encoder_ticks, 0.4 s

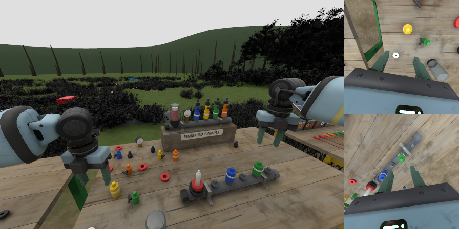R joints 143 44 -107 67 -75 98 -140, 602 -381 229, 0 -1 -100, -32 -95 1, 45. L joints 136 50 -99 108 102 -91 57, 486 249 160, -1 0 -100, 0 -100 0, 65. Torso joints 379. Base. Camera 217 0 500, 93 0 -37, 0 -100 0
3680,2547,832,2806,1198,3160,454,45,3598,2622,926,3275,3211,1009,2694,65,379,0,0,2048

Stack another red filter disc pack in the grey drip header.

3680,2547,832,2805,1197,3161,453,45,3520,2553,898,3007,3166,1063,2491,65,380,0,0,2048
